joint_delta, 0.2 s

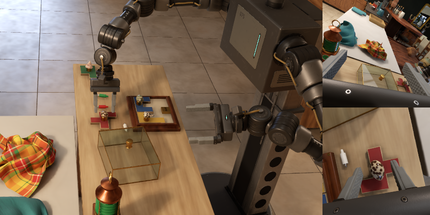R joints 87 14 -109 64 -49 17 -113, 647 -74 63, 7 40 -91, 98 -18 -1, 56. L joints -8 61 15 140 -30 -29 -84, 503 354 299, 93 -33 -18, -28 -92 27, 110. Torso joints 764. Base. Camera 1106 1372 1175, -36 -74 -58, -93 35 13

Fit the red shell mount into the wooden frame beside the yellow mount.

R478490493479517495490500 L500500500500500500500500 B500500500
